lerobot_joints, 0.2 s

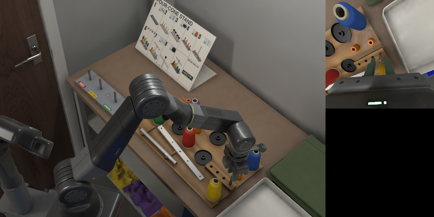R joints 57 44 75 0 61 0, 307 -505 98, 1 0 -100, -84 -54 0, 25. Torso joints 418. Base. Camera -595 -490 1469, 63 18 -76, 28 -96 1
{"j1.pos": 57.4, "j2.pos": 44.4, "j3.pos": 74.6, "j4.pos": 0.2, "j5.pos": 60.7, "j6.pos": 0.0, "grip.pos": 23, "t1.pos": 417.6, "forward.pos": 0.0, "left.pos": 0.0, "turn_left.pos": 0.0}

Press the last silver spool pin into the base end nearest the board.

{"j1.pos": 57.4, "j2.pos": 46.2, "j3.pos": 75.5, "j4.pos": 0.2, "j5.pos": 57.9, "j6.pos": -0.1, "grip.pos": 23, "t1.pos": 417.7, "forward.pos": -0.2, "left.pos": 0.1, "turn_left.pos": 0.0}
